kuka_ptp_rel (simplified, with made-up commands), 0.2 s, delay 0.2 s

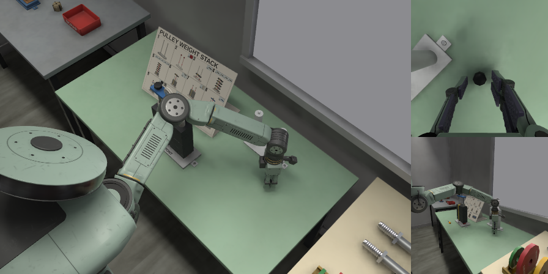R joints -25 107 113 87 71 69 -13, 774 -147 40, 0 0 -100, -68 -74 0, 49. Torso joints 614. Base. Camera 83 -547 1418, 39 42 -82, 72 -69 -1

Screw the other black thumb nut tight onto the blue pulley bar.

PTP_REL {A1 0.00, A2 -0.10, A3 0.08, A4 -0.06, A5 0.07, A6 -0.08, A7 0.04}
